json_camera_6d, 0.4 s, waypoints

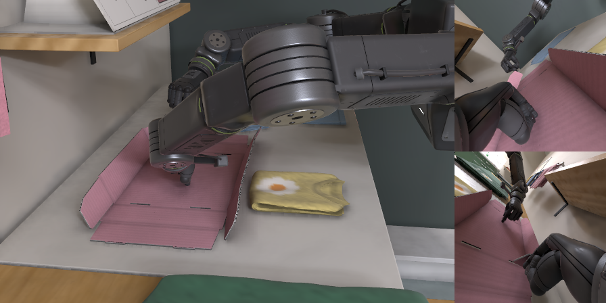R -94 -72 1185, -16 98 8, -48 0 -88, 0, tips 18 37 68, 14 40 105, 5 36 62, -8 34 56, -19 32 50. L -78 56 996, -1 76 65, 3 65 -76, 0, tips 18 -37 67, 14 -40 105, 5 -36 62, -8 -34 56, -19 -32 51. Base. Camera 429, -1 -93 -37
{"right": {"position": [-0.094, -0.072, 1.185], "rotation": [0.864, 0.181, -0.470, -0.477, -0.004, -0.879], "gripper": 0.000, "thumb": [0.018, 0.037, 0.068], "index": [0.014, 0.040, 0.105], "middle": [0.005, 0.036, 0.062], "ring": [-0.008, 0.034, 0.056], "little": [-0.019, 0.032, 0.050]}, "left": {"position": [-0.078, 0.056, 0.996], "rotation": [0.999, -0.018, 0.028, 0.033, 0.655, -0.755], "gripper": 0.000, "thumb": [0.018, -0.037, 0.067], "index": [0.014, -0.040, 0.105], "middle": [0.005, -0.036, 0.062], "ring": [-0.008, -0.034, 0.056], "little": [-0.019, -0.032, 0.051]}, "base": [0.000, 0.000, 0.000]}

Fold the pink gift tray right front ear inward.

{"right": {"position": [-0.026, -0.085, 1.194], "rotation": [0.864, 0.178, -0.470, -0.478, -0.001, -0.879], "gripper": 0.000, "thumb": [0.017, 0.037, 0.068], "index": [0.014, 0.041, 0.105], "middle": [0.005, 0.036, 0.063], "ring": [-0.008, 0.034, 0.056], "little": [-0.019, 0.032, 0.050]}, "left": {"position": [-0.079, 0.063, 0.998], "rotation": [0.999, -0.017, 0.030, 0.034, 0.650, -0.759], "gripper": 0.000, "thumb": [0.018, -0.037, 0.067], "index": [0.014, -0.040, 0.105], "middle": [0.005, -0.037, 0.063], "ring": [-0.008, -0.034, 0.056], "little": [-0.019, -0.032, 0.051]}, "base": [0.000, 0.000, 0.000]}
